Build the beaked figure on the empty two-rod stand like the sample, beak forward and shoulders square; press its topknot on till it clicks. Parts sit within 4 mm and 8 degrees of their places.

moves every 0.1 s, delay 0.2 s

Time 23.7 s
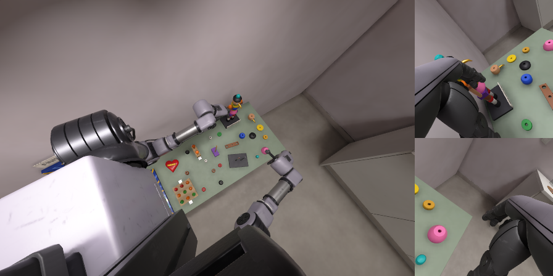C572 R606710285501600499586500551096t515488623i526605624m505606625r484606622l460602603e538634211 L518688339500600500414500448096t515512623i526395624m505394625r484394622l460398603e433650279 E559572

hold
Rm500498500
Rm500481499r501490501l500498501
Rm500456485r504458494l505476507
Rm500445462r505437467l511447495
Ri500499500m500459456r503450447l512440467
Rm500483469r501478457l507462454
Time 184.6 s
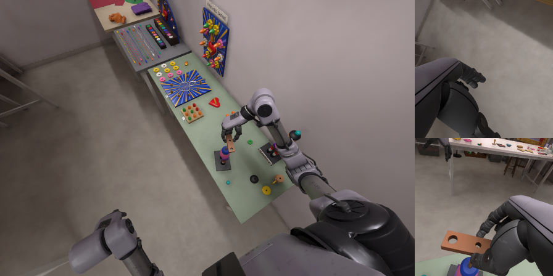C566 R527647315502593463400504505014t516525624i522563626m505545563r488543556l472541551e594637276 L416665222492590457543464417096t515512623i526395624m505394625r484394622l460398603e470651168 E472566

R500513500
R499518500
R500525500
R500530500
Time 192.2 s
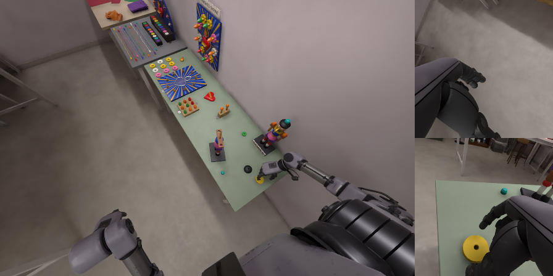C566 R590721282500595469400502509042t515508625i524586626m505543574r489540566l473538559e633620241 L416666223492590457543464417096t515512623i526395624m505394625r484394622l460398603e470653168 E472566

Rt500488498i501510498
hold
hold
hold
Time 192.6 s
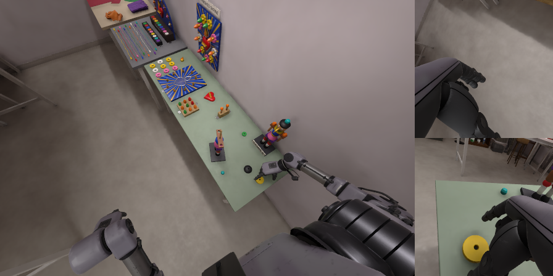C566 R590721282500595469400502509070t515489623i526604625m505543574r489540566l473538559e633620241 L416666223492590457543464417096t515512623i526395624m505394625r484394622l460398603e470653168 E472566

R497502501t500505502i500498501
R493504501t500508502i499495501
R492505500500500499500t500511501i499492501
R494506500t500511500i499491500
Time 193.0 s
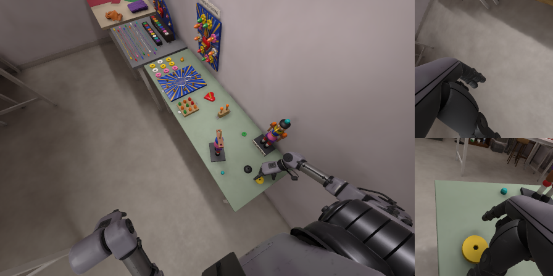C566 R589721282500595469400502509068t515490624i526604625m505543574r489540566l473538559e633621241 L416666223492590457543464417096t515512623i526395624m505394625r484394622l460398603e469653168 E472566

R496507500t500509500i499491500
R497508500i499490496
R498509500t500502496
R499509500t500502496i500496495
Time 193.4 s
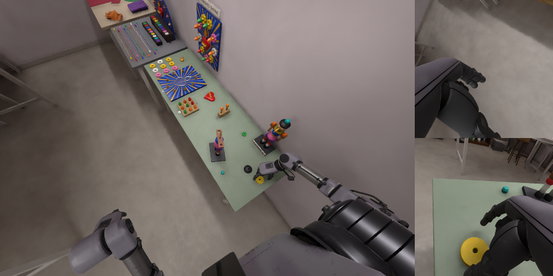C566 R587724282500595469400503509049t515504625i525591626m505543574r489540566l473538559e629625239 L416666223492590457543464417096t515512623i526395624m505394625r484394622l460398603e470653168 E472566

R500508500t500504493i500498495
R501508500t500501500i500499500
R500509501t500500499i500500499
R499509500t500501498i500500499
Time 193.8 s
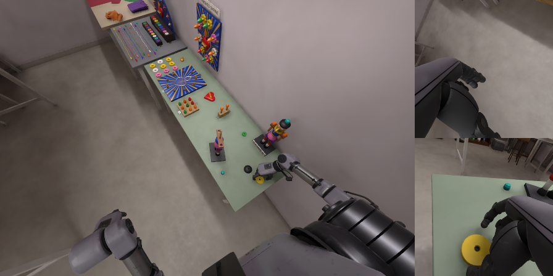C566 R586728282500595469400503509041t515507619i524584619m505543574r489540566l473538559e626629239 L416666223492590457543464417096t515512623i526395624m505394625r484394622l460398603e470653168 E472566

R500508500
R501508500
R500505500
hold
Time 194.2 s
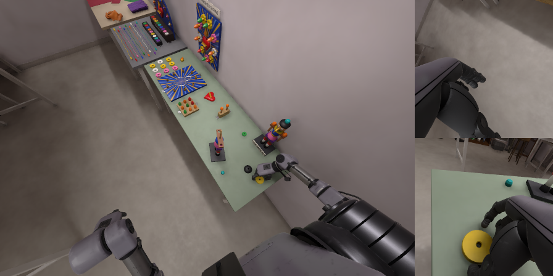C566 R586732282500595469400503509040t515509618i524584618m505543574r489540566l473538559e623632239 L416666223492590457543464417096t515512623i526395624m505394625r484394622l460398603e470653168 E472566

hold
R500503499t500504495i500496495
R500505498500499500500t500505493i500495493
R499506497t500505493i500495493
R499505498t500505495i500496496
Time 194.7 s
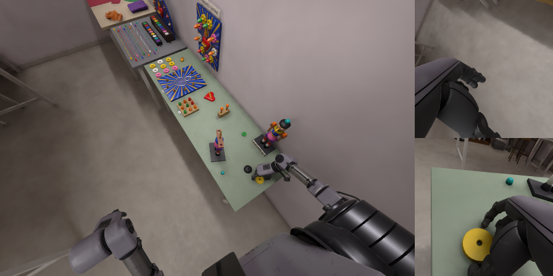C566 R586733282501595469400504509039t516509616i524583617m505543574r489540566l473538559e621633239 L416666223492590457543464417096t515512623i526395624m505394625r484394622l460398603e470653168 E472566

R500503500t500505497i500495498
Rt500501500i500499500
Rt500503501i500496500m500500498r500500499l500500499
Rt500504501i500495500m500500497r500500497l500500497
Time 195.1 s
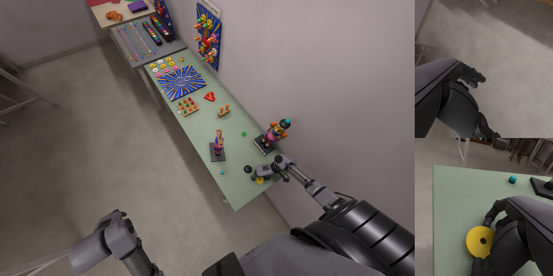C566 R586735281501595469400503508030t516515609i524578610m505543574r489540566l473538559e620634239 L416666223492590457543464417096t515512623i526395624m505394625r484394622l460398603e469653168 E472566

Rm500500497
Rt500505499i500495498m500500497r500500497
R501500500m500500497r500500497l500500498
R500499500
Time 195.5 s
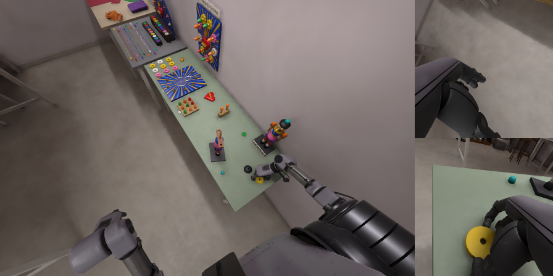C566 R586735281501595469400503508030t516515610i524577611m505543571r489540563l473538557e620634239 L416666223492590457543464417096t515512623i526395624m505394625r484394622l460398603e470653168 E472566

R499490501m500500497r500500497l500500498
R498480503500501500500
R493470508m500500497r500501497l500501498
R487462513500501500500
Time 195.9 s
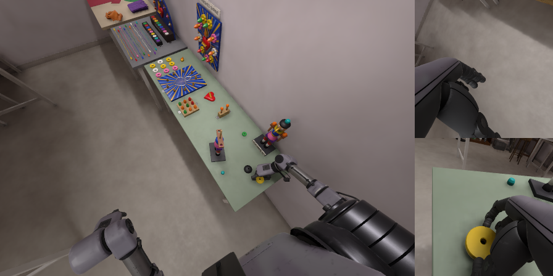C566 R586732282501595469400503508030t515515609i524577610m505543567r489540559l473538554e621633238 L415666223492590457543464417096t515512623i526395624m505394625r484394622l460398603e470653168 E472566

R483458517500502501500m500500497r500501498l500501498
R482458518500502501500
R480458520500502500500
R479460521499502500500m500501499r500501499l500501499
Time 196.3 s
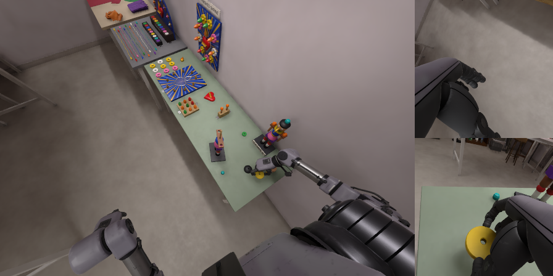C566 R580715288500595470401503510030t515515609i524577610m505543564r488542557l473539552e630624241 L416666223492590457543464417096t515512623i526395624m505394625r484394622l460398603e469653168 E472566

R478460523
R478461523500502501500
R477461523
R477461524500502500500
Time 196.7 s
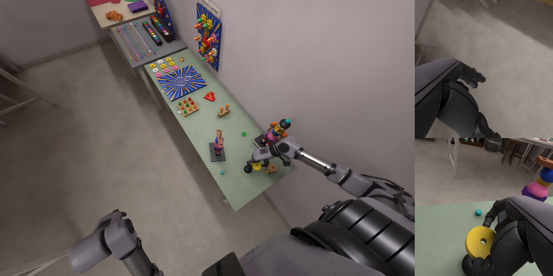C566 R571697297500595469401504513030t515515609i524577610m505544563r488543556l472540551e636615250 L416666223492590457543464417096t515512623i526395624m505394625r484394622l460398603e469653168 E472566

R477463523500502500500
R478466522500502501500
R483474517
R488481512500501500500
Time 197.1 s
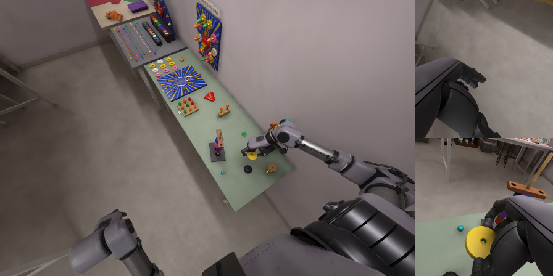C566 R560681307499595470401504516030t515515609i524577610m505544563r488543556l472540551e636611260 L416666223492590457543464417096t515512623i526395624m505394625r484394622l460398603e470653168 E472566

R494491506
R498498502
hold
hold
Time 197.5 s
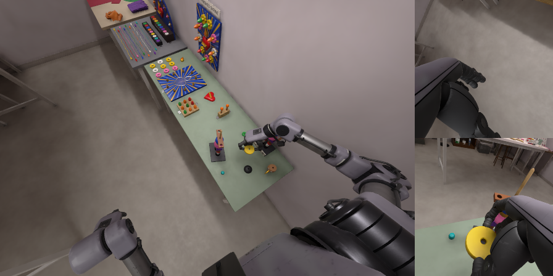C566 R556674312498595470401503517030t515515609i524577610m505544563r488543556l472540551e633612264 L416666223492590457543464417096t515512623i526395624m505394625r484394622l460398603e470653168 E472566

B501500500
B510500501
B525499502
B536498503
B539498504
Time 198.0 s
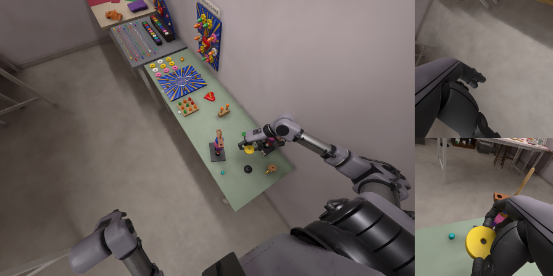C566 R556674312498595470401503517030t515515609i524577610m505544563r488543556l472540551e633612265 L415666223492590456543464417096t515512623i526395624m505394625r484394622l460398603e469653169 E472566

B529499503
B514499502
hold
hold
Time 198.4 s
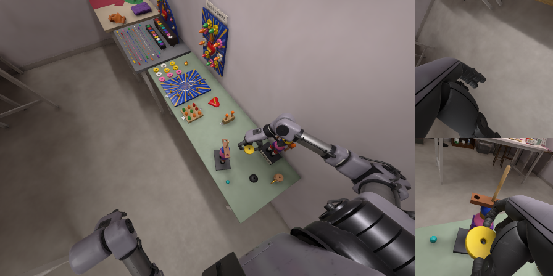C566 R551670313498595470402503517030t515515609i524577610m505544563r488543556l472540551e628608264 L410662225492590457542464417096t515512623i526395624m505394625r484394622l460398603e464649169 E472566

hold
hold
hold
hold
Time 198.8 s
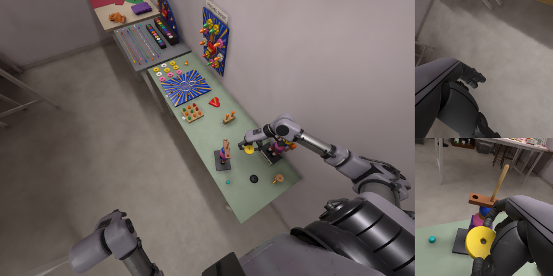C566 R556673311498595470402503517030t515515609i524577610m505544563r488543556l472540551e633612263 L415665222492590457542464417096t515512623i526395624m505394625r484394622l460398603e469652167 E472566

R496492500500501500500
R492482501500502500500
R488472501500504500500
R483464502500505500500
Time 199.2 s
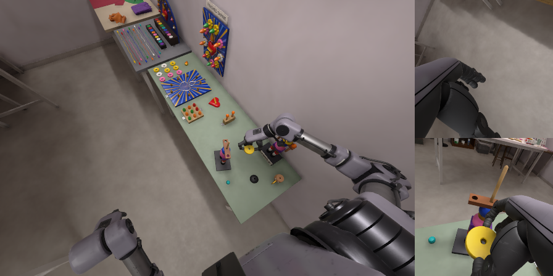C566 R555672311498595470402503518030t515515609i524577610m505544563r488543556l472540551e634611263 L415665222492590457542464417096t515512623i526395624m505394625r484394622l460398603e469652167 E472566

R479461502500505500500
R475461501500505501500
R471466501499505501500
R469474502500505500500
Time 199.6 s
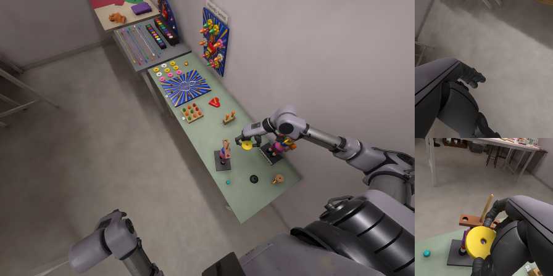C566 R548657312496595470403504524030t515515609i524577610m505544563r488543556l472540551e636602270 L415666222492590457542464417096t515512623i526395624m505394625r484394622l460398603e469652167 E472566

R467487502500505500500
R469498502500504500500
R475506501500503500500
R484510501500502500500
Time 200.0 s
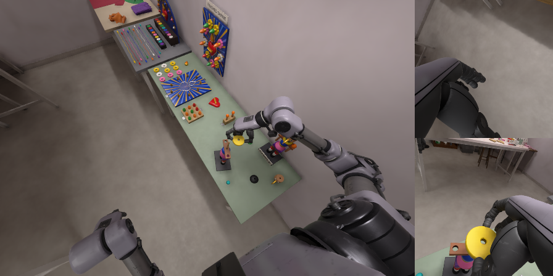C566 R535646312493595471405503532030t515515609i524577610m505544563r488543556l472540551e622622270 L415665222492590457543464417096t515512623i526395624m505394625r484394622l460398603e469652168 E472566

R492508500
hold
hold
hold
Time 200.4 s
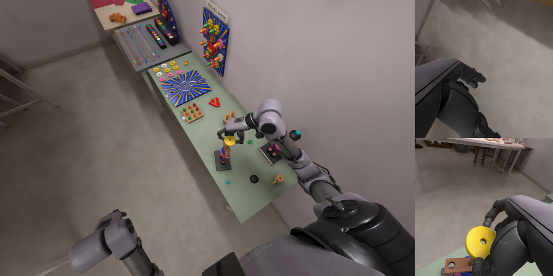C566 R527649313492595471406503535030t515515609i524577610m505544563r488543556l472540551e603638266 L415665222492590457543464417096t515512623i526395624m505394625r484394622l460398603e469652168 E472566

hold
R501502501499500499500
R501503501498500498500
R500503500497500497500
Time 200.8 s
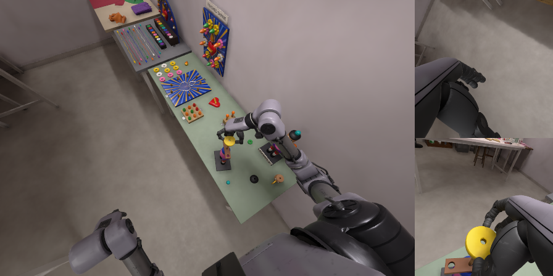C566 R527649313492595471406503535030t515515609i524577610m505544563r488543556l472540551e603638265 L415666222492590457542464417096t515512623i526395624m505394625r484394622l460398603e469652167 E472566

R500503500497500497500t502505499m500501500
R501504500
R501504500
R501505500
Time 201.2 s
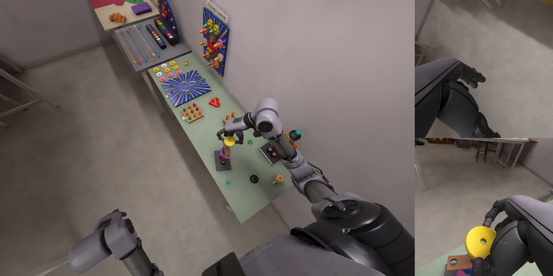C566 R528651313496594467407508535031t516515609i524577610m505545563r488543556l472540551e599640266 L415665222492590457542464417096t515512623i526395624m505394625r484394622l460398603e469652167 E472566

R500505500
R500505500
R500504500
hold
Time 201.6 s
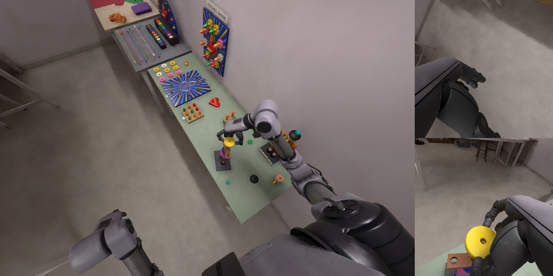C566 R528653313496594467407508535031t517516609i524577610m505545563r488543556l472540551e599641265 L415666222492590457542464417096t515512623i526395624m505394625r484394622l460398603e469652167 E472566

hold
hold
R500511500
R500523500
R500532499
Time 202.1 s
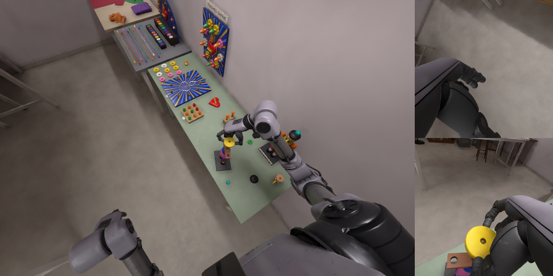C566 R528654313496594467407508535031t517516609i524577610m505545563r488543556l472540551e598641264 L415666222492590457542464417096t515512623i526395624m505394625r484394622l460398603e469652167 E472566

R500536500
R500534500
R499526500
R500514500
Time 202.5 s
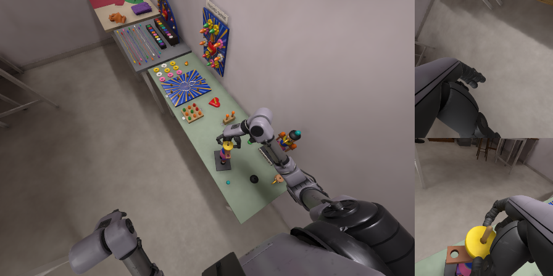C566 R528666313496594467407508534031t517516609i524577610m505545563r488543556l472540551e594645257 L415666222492590457542464417096t515512623i526395624m505394625r484394622l460398603e469652167 E472566

R500505500
hold
hold
Rt500504500i500496500
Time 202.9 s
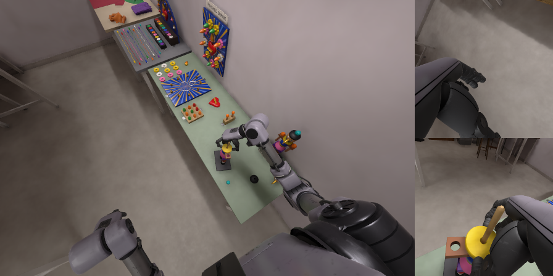C566 R528674313496594467406508534031t517516609i524577610m505545563r488543556l472540551e591647254 L415666222492590457542464417096t515512623i526395624m505394625r484394622l460398603e469652168 E472566

R500499501t500501500i500499500
R500497502t500500501i500501500
R501496502t500499501
R501496502t500499502i500501501
R501496502t500499502i500501502
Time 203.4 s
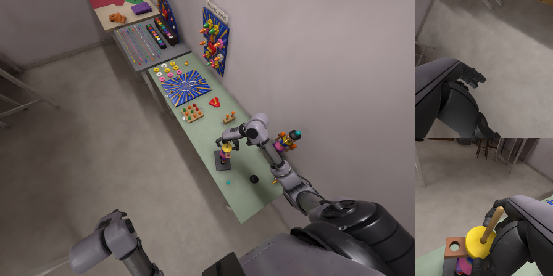C566 R528673313496594467407508535032t516515610i524578610m505545563r488543556l472540551e591647255 L415666222492590457542464417096t515512623i526395624m505394625r484394622l460398603e469652167 E472566

R502492508t500496506i500504507m500499505r500499504l500499503
R503487517500501501500i500505507m500499506r500499505l501498505
R505486527500507501500t499497504m500500506r500499506l501498506
R506488533500513500500t499498502m500500506r500499505l500499505
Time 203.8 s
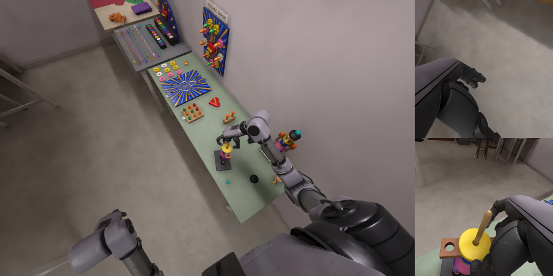C566 R528670316496594467407508535037t516512614i524582615m505544565r488542558l473539553e593646257 L415665222492590457542464417096t515512623i526395624m505394625r484394622l460398603e469652168 E472566

R506491536500516500500m500499505r500499505
R505494537501517500500m500499504l500500502
R504498538501518500500
R504500539501519500500
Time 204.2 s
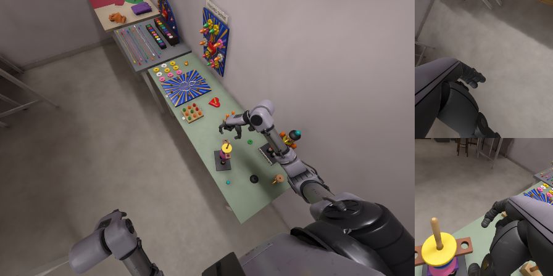C566 R531665330489594468415508552040t515509617i524584618m505544573r489540565l473538559e596642266 L415666222492590457542464417096t515512623i526395624m505394625r484394622l460398603e469652167 E472566

R505501537501518500500
R506504536501518500500
R509509534501518500500
R512514531502518500500
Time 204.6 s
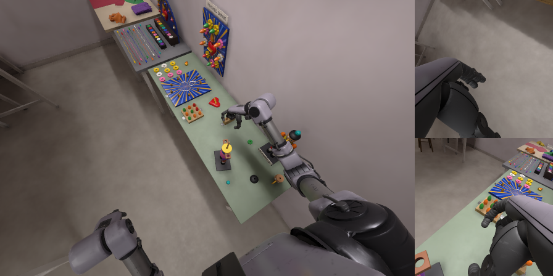C566 R533665348481594473432507573040t515509617i524584618m505543574r489540565l473537559e592640272 L415666222492590457542464417096t515512623i526395624m505394625r484394622l460398603e469652167 E472566

R517521524502519500500
R520527515501519500500
R523531509501519500500
R523532507501518499500
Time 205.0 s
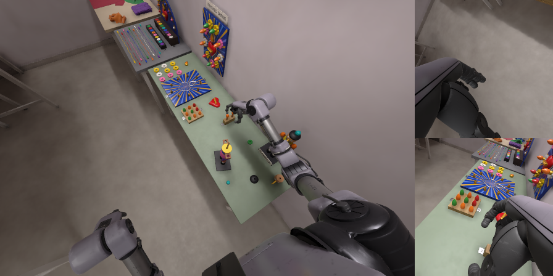C566 R538672360474594481455506589040t515509617i524584618m505543574r489540565l473537559e590640273 L415666222492590457542464417096t515512623i526395624m505394625r484394622l460398603e469652167 E472566

R523532505501518499500
R524532503501519500500
R525531496501519500500
R524529489501518499500
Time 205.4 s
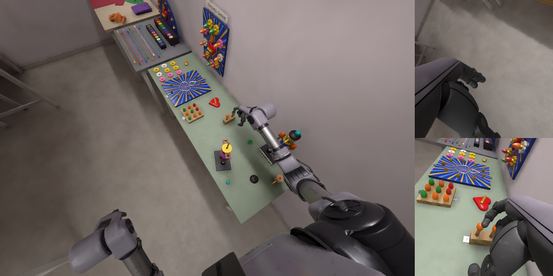C566 R548685364470595489481505598040t515509617i524584618m505543574r489540565l473537559e592642268 L415665222492590457542464417096t515512623i526395624m505394625r484394622l460398603e469652167 E472566

R524528484500518499500
R524526482500518499500
R524524482501518499500
R523524480501518500500
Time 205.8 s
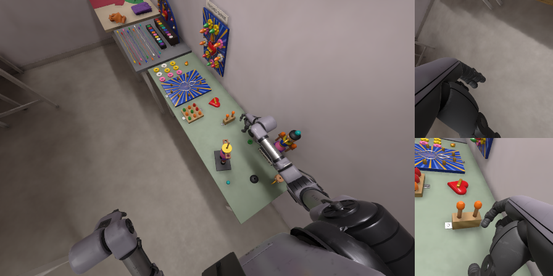C566 R559698359468595498509505599040t515509617i524584618m505543574r489540565l473537559e595645258 L415665222492590457542464417096t515512623i526395624m505394625r484394622l460398603e469652167 E472566

R522524479501518500500
R523525479500519499500
R522525480500518499500
R520524481501518500500
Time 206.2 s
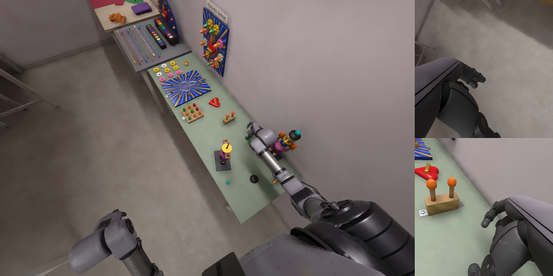C566 R570708351470595508536504593040t515509617i524584618m505543574r489540565l473537559e597646247 L415666222492590457542464417096t515512623i526395624m505394625r484394622l460398603e469652167 E472566

R517523484500516500500
R511519489500512500500
R506511495
R502504498500502499500
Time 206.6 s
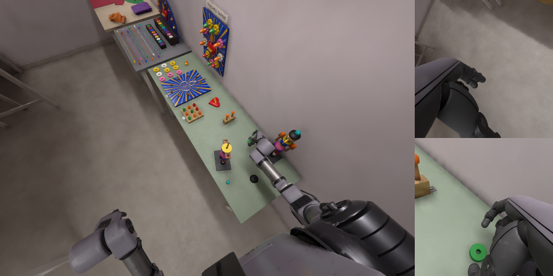C566 R578718344473595515558503582040t515509617i524584618m505543574r489540565l473537559e596648240 L415665222492590457542464417096t515512623i526395624m505394625r484394622l460398603e469652168 E472566

R501500500
hold
R501501501t500501498i500498498
R502505505t500505493i500495493
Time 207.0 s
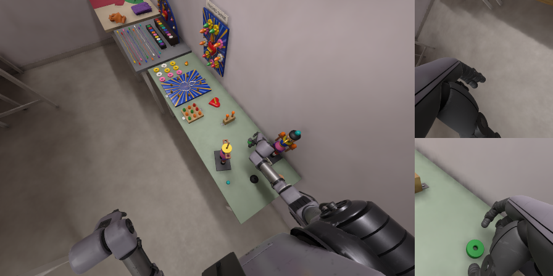C566 R579720343474595516561503579040t515509617i524584618m505543574r489540565l473537559e594648239 L415666222492590457542464417096t515512623i526395624m505394625r484394622l460398603e469652167 E472566

R502509509i500495493
R501513509t500504493i500496494
R501517505499500501500t500501500i500499500
R501519502t500501500i500499500m500500499l500500499
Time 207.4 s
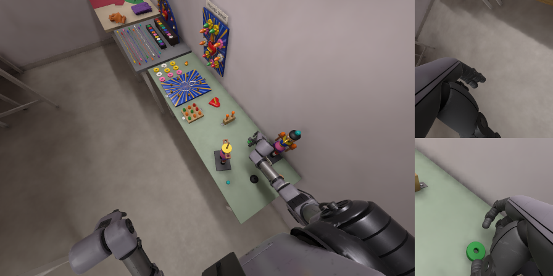C566 R579723345474595516561503579032t515514611i524579611m505543574r489540565l473537559e593648242 L415665222492590457542464417096t515512623i526395624m505394625r484394622l460398603e469652167 E472566

R501519500t500501499i500499499m500500501l500500501
R500519500m500500501l500500501
R499516499
R499508500
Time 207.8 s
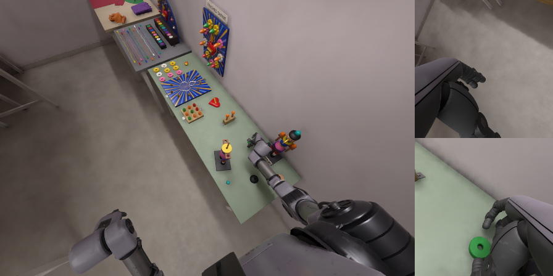C566 R580731346473595515561504579030t516515609i524577610m505543574r489540565l473537560e589649246 L415666222492590457542464417096t515512623i526395624m505394625r484394622l460398603e469652167 E472566

Rl500500499
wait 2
Rt500503500i500497501
Rt500505500i500496501
Rt500504500i500495500
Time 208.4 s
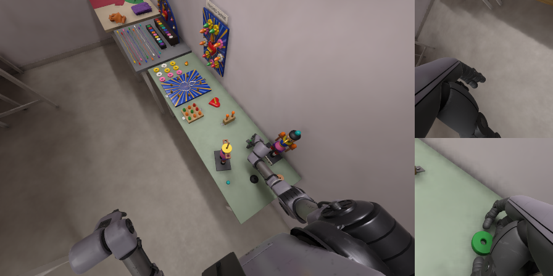C566 R580735346473595516561504579029t516516608i524577609m505543575r489540565l473537559e587650247 L415666222492590457542464417096t515512623i526395624m505394625r484394622l460398603e469652167 E472566

Rt500505500i500495500
Ri500495500
Rt500503500i500495500
Rt500499500i500499500m500500499
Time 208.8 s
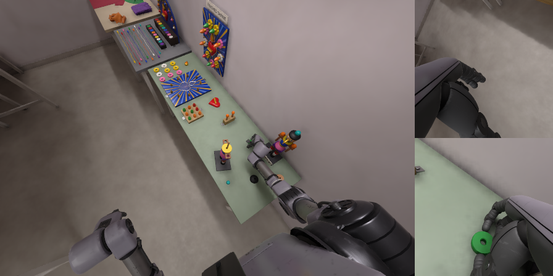C566 R580734346473595516561504579022t516520608i523572609m505543575r489540565l473537559e587650247 L415666222492590457542464417096t515512623i526395624m505394625r484394622l460398603e469652167 E472566

Rt500501499i500498499m500500498r500500499l500500499
Rt501504499i500496498m500500497r500500497l500500497
Rm500500497
Rt500505499i499495499m500500497r500500497l500500498
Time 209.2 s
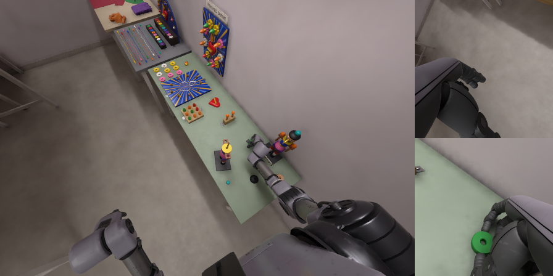C566 R580734346473595516561504579020t515521608i523569610m505544574r489540565l473537559e587650247 L415666222492590457542464417096t515512623i526395624m505394625r484394622l460398603e469652167 E472566

R500498500500499499500m500500497r500500497l500500498
R499490500500498499500t500503499i500497499m500500497l500500498
R496480501501496500500i500498499m500500497r500501497l500501498
R490470502500491500500r500501499
